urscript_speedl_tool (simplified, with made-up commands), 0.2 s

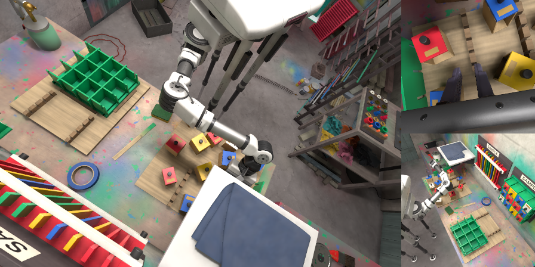R 285 741 71, -27 86 -43, -86 -1 52, 23. Base. Camera 1753, 21 91 36, 97 -22 0

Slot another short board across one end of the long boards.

speedl(in_tool([0.016, -0.236, 0.017, 0.00, 0.00, 0.00]), a=5)
rq_move(201)
set_base([0.000, 0.000, 0.00])
